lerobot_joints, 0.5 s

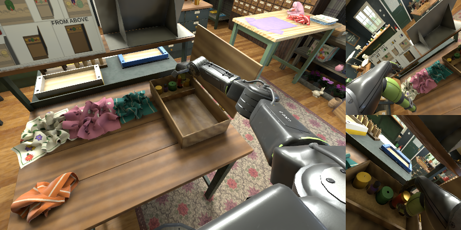R joints 65 35 -64 43 56 -31 13, 737 -369 91, 27 -6 -96, 96 -1 27, 25, tips 15 26 124, 24 65 125, 6 67 125, -10 42 56, -22 42 51. L joints 127 10 -81 55 84 -98 45, 553 64 557, 0 0 -100, -100 0 0, 96, tips 15 12 123, 21 -106 124, 4 -106 125, -13 -107 122, -28 -104 102. Torso joints 436. Base. Head -25 48. Camera 97 -21 607, 60 -29 -74, -42 -91 1
{"right_j1.pos": 65.5, "right_j2.pos": 35.0, "right_j3.pos": -63.9, "right_j4.pos": 43.0, "right_j5.pos": 55.6, "right_j6.pos": -31.2, "right_j7.pos": 12.7, "right_grip.pos": 26, "right_thumb_x.pos": 15.0, "right_thumb_y.pos": 26.2, "right_thumb_z.pos": 123.9, "right_index_x.pos": 23.7, "right_index_y.pos": 65.3, "right_index_z.pos": 125.3, "right_middle_x.pos": 6.2, "right_middle_y.pos": 66.9, "right_middle_z.pos": 124.8, "right_ring_x.pos": -9.7, "right_ring_y.pos": 41.9, "right_ring_z.pos": 56.1, "right_little_x.pos": -22.0, "right_little_y.pos": 41.6, "right_little_z.pos": 50.8, "left_j1.pos": 127.3, "left_j2.pos": 10.1, "left_j3.pos": -80.7, "left_j4.pos": 55.2, "left_j5.pos": 84.3, "left_j6.pos": -98.0, "left_j7.pos": 44.5, "left_grip.pos": 100, "left_thumb_x.pos": 15.1, "left_thumb_y.pos": 12.0, "left_thumb_z.pos": 123.1, "left_index_x.pos": 21.1, "left_index_y.pos": -105.7, "left_index_z.pos": 124.2, "left_middle_x.pos": 4.0, "left_middle_y.pos": -106.2, "left_middle_z.pos": 125.3, "left_ring_x.pos": -12.5, "left_ring_y.pos": -106.9, "left_ring_z.pos": 121.5, "left_little_x.pos": -28.1, "left_little_y.pos": -104.4, "left_little_z.pos": 102.2, "t1.pos": 436.1, "forward.pos": 0.0, "left.pos": 0.0, "turn_left.pos": 0.0, "pan.pos": -25.0, "tilt.pos": 48.1}

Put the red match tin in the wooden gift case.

{"right_j1.pos": 64.4, "right_j2.pos": 34.2, "right_j3.pos": -63.8, "right_j4.pos": 41.8, "right_j5.pos": 55.5, "right_j6.pos": -29.6, "right_j7.pos": 12.5, "right_grip.pos": 10, "right_thumb_x.pos": 16.0, "right_thumb_y.pos": 37.9, "right_thumb_z.pos": 121.2, "right_index_x.pos": 22.9, "right_index_y.pos": 59.5, "right_index_z.pos": 123.6, "right_middle_x.pos": 6.1, "right_middle_y.pos": 61.7, "right_middle_z.pos": 123.1, "right_ring_x.pos": -9.8, "right_ring_y.pos": 42.1, "right_ring_z.pos": 55.9, "right_little_x.pos": -21.5, "right_little_y.pos": 41.2, "right_little_z.pos": 51.6, "left_j1.pos": 127.3, "left_j2.pos": 10.1, "left_j3.pos": -80.7, "left_j4.pos": 55.2, "left_j5.pos": 84.3, "left_j6.pos": -98.0, "left_j7.pos": 44.5, "left_grip.pos": 100, "left_thumb_x.pos": 15.1, "left_thumb_y.pos": 12.0, "left_thumb_z.pos": 123.1, "left_index_x.pos": 21.1, "left_index_y.pos": -105.7, "left_index_z.pos": 124.2, "left_middle_x.pos": 4.0, "left_middle_y.pos": -106.2, "left_middle_z.pos": 125.3, "left_ring_x.pos": -12.5, "left_ring_y.pos": -106.9, "left_ring_z.pos": 121.5, "left_little_x.pos": -28.1, "left_little_y.pos": -104.4, "left_little_z.pos": 102.2, "t1.pos": 436.2, "forward.pos": -0.1, "left.pos": 0.0, "turn_left.pos": 0.0, "pan.pos": -24.8, "tilt.pos": 48.0}
